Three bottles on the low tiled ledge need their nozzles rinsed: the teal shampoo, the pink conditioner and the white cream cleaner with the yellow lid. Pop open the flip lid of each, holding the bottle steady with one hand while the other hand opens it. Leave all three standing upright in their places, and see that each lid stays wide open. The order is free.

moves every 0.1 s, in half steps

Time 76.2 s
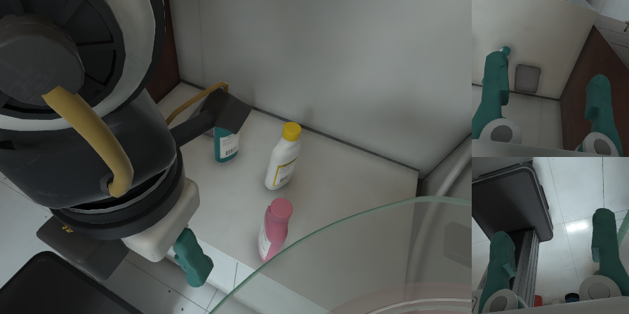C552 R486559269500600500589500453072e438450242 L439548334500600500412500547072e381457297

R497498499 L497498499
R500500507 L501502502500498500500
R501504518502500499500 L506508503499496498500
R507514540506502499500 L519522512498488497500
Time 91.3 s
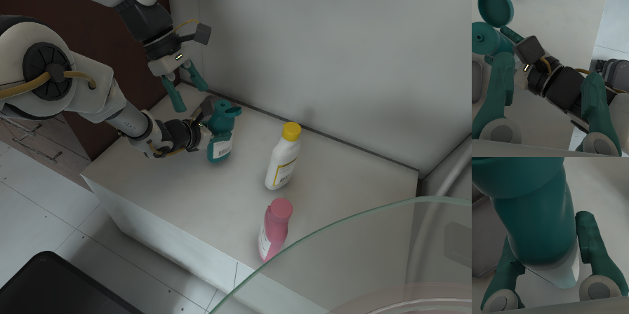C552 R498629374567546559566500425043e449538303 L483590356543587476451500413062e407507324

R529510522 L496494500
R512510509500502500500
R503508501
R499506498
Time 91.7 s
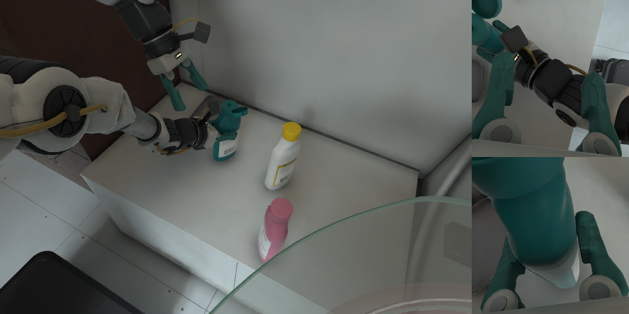C552 R501631376568546557565500424043e451546300 L483589356543587476451500413062e407506324

R499504498502500499527
hold
hold
hold
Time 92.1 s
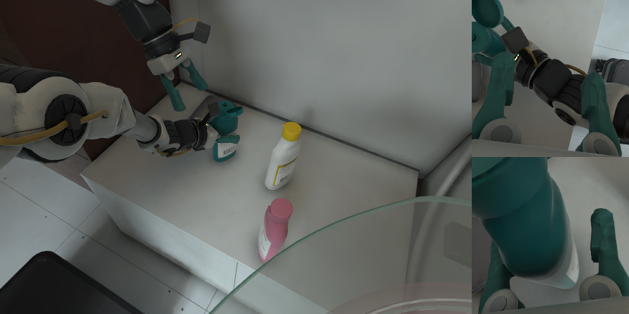C552 R501632376568545558565500424070e450548299 L483589356543587476451500413062e407506324

hold
hold
hold
hold
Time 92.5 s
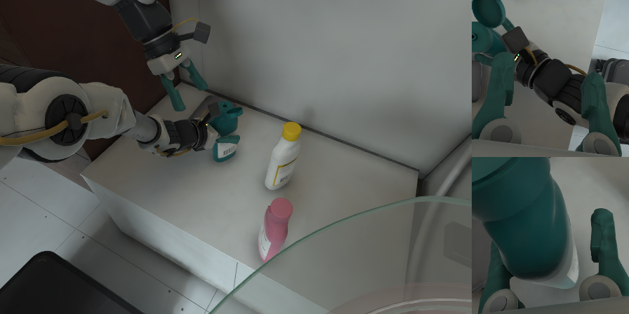C552 R501632376568545558565500424070e450548299 L483589356543587476451500413062e407506324

hold
hold
R490492490
R480488482
R467482471
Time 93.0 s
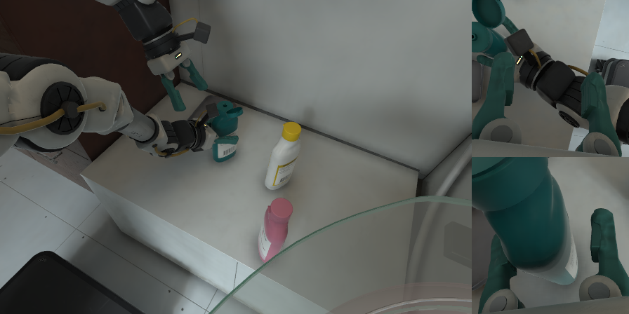C552 R499631375568545558565500424070e450544300 L483589356543587476451500413062e407506324

R462480459
R475476441 L496496493500498500500
R497476428502502499500 L496494489501496502496
R532480424503502498500 L501492478501494502500
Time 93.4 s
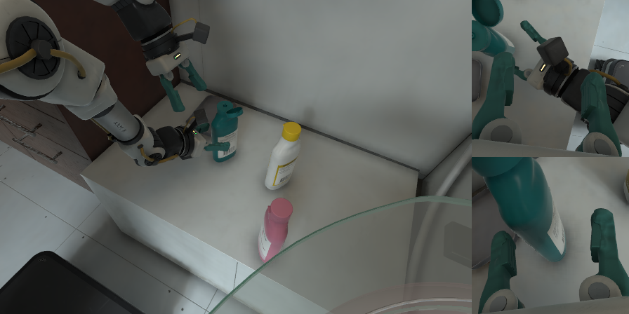C552 R495627365568545558565501424070e448532305 L482589355543587477452500412062e407505323

R559484426503504498500 L506494471501494502500
R580488435 L513494467500492500500
R588492444501506497500 L517496469499492498500
R593502448497506499500 L520494479498494497500
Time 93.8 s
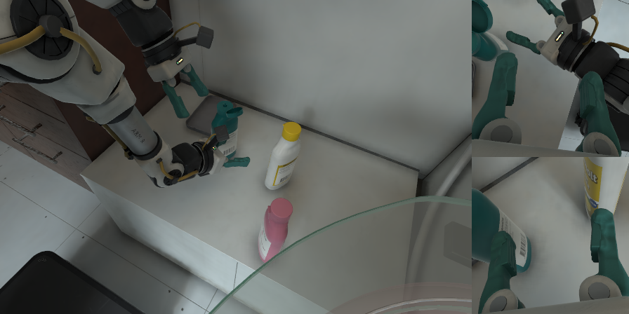C552 R508625352570543557563501422070e454528304 L485588350544587479457500410058e408501321

R589508455497508502500 L520494491498494497500
R570512466497506502500 L514492501498496497500
R548510479498504501500 L508492507498496497500
R523506489 L503494505
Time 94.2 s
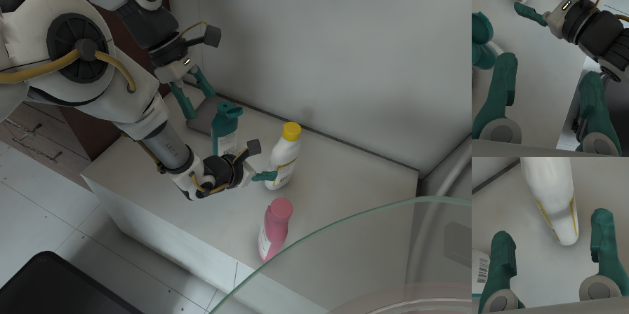C552 R523628345571545553560500420070e462531300 L488587349546586479460499408058e409502320

hold
L497498499502500499500
hold
hold
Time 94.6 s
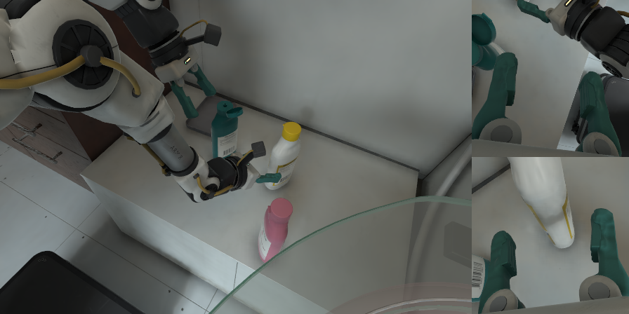C552 R524628345572545553560500420070e462531300 L488587350547586480460500408058e409502320

hold
hold
hold
R497496499
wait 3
R509500508 L497498499
R523502519
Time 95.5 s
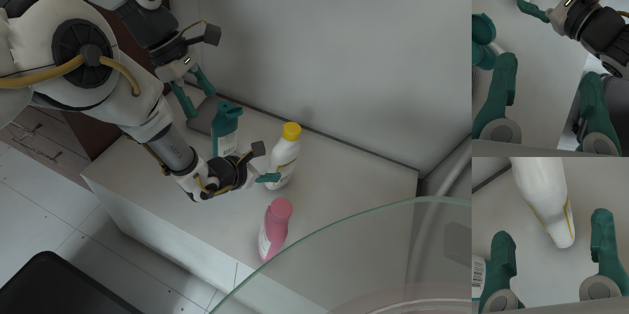C552 R525628345572545553560500420070e463532300 L488587350547586480460500408058e409502320

R537502527500502500500
R543502530
R544504532
R541504531
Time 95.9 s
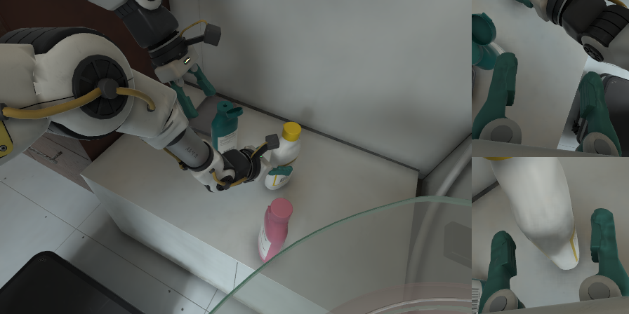C552 R533629351572545552559500419070e465538297 L488587350547586480460500408058e409502320

R532502523
R520498514
hold
R501496502
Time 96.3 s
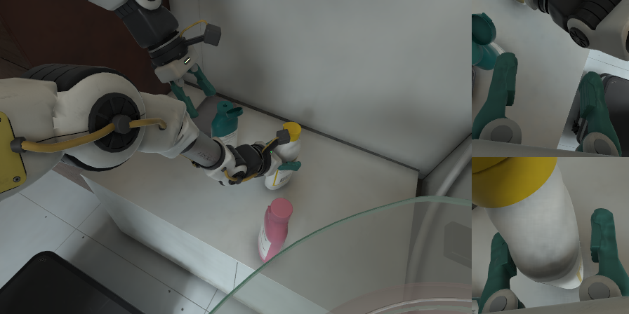C552 R538630355572545552559500419070e467543294 L488587350547586480460500408058e409502320

hold
R499496498500500500460
R499496498500500500460
R497496499500500500460
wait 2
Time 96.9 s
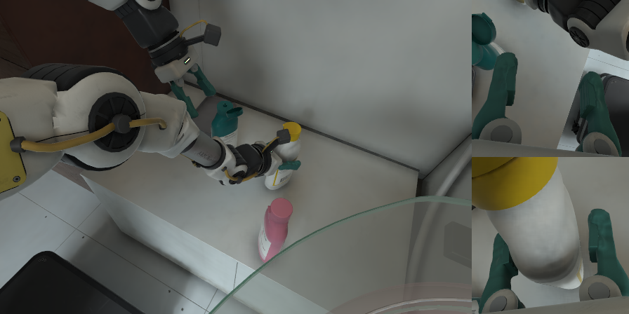C552 R538630355572546552559500419056e467543294 L488587350547586480460500408058e409502320

R499498498500500500460
R499498498500500500490
R499498498499500498490
R499498498499500498490
hold
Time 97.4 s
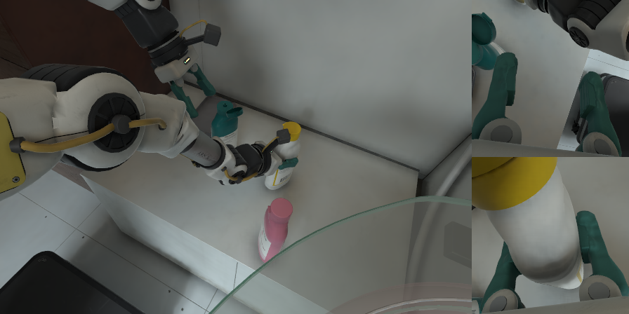C552 R538630355572546552559500419045e467543294 L488587350547586480460500408058e409502320

R499498498
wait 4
R499494498
R496488498
R484480496499498498500
R462472494500496500500 L498498497
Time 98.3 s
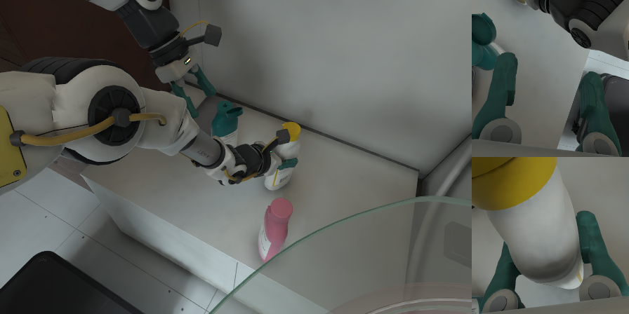C552 R537629354572546552559500419045e467541295 L488587350547586480460500408058e409502320

R426472488502490499500 L500498493
R398478480502486499500e457444537 L503500489
R385482474502480499500e452450533 L505502488
R395486471502476499500e462462522 L505504485
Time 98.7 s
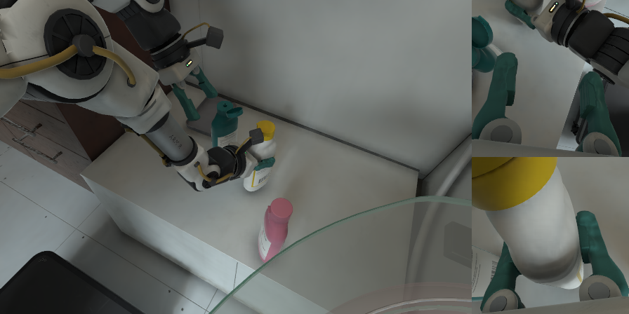C552 R519625351567546559566500425045e460529302 L489588348547586480460500408058e409503320

R417492472501472497500 L507504484
R437498474499470498500 L507504484
R452498477500470500500 L507504484
R457500478500468500500 L505504485
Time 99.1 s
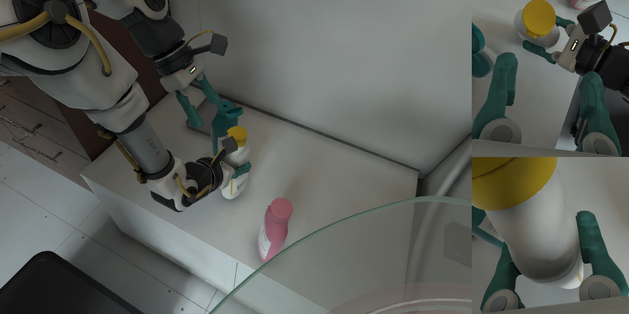C552 R506625345554546570579500439045e456525303 L491589345547586480460500408058e410504318

R460500484502470499500 L505502485
R461498488502474499500 L505502488
R468496493502482499500 L504500491500500500500
R475496496502488499500
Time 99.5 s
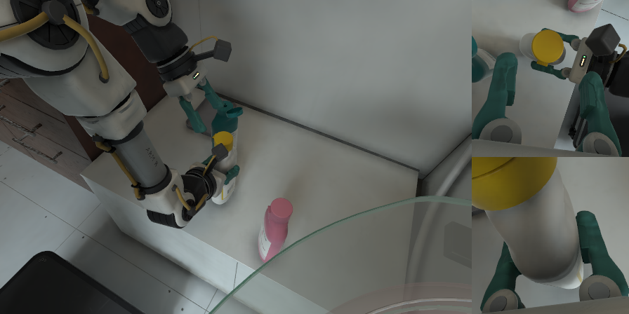C552 R499626343541546579588500453045e456526303 L492590343547586480460500408058e411504317

hold
R493494500500496500500
hold
hold
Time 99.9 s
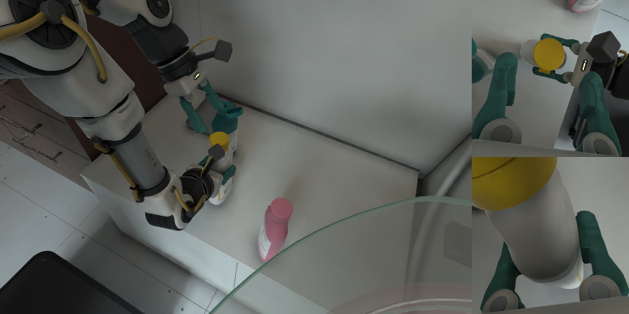C552 R497626343539546580590501456045e455526304 L493590343547586480460500408058e411504317

hold
L500510496
L503522494
L509534492
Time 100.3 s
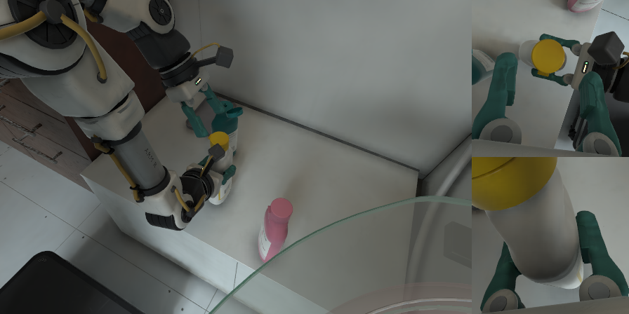C552 R497626343539546580590500456045e455526304 L493592342546586479460500408058e412506317

L512538493
L511540491
L509536492
L508528493
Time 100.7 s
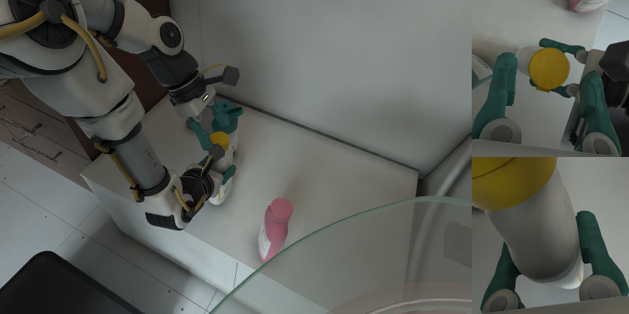C552 R497626343539546580590500456045e455526304 L496601341546586479460500408058e413515316

L504518495
hold
hold
L497498499
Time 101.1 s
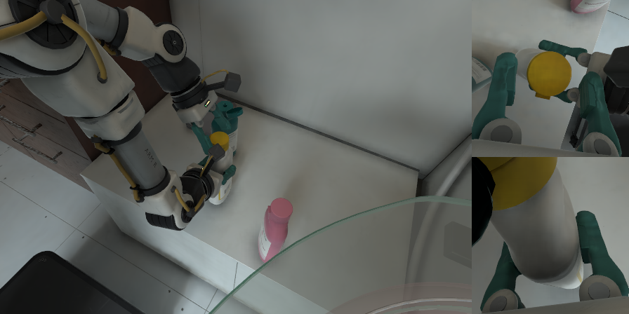C552 R497626343539546580590500456045e455526304 L497603341547586480460500408058e414519316

L497498499500500500460
L497498499500500500460
L497496499500500500460
hold
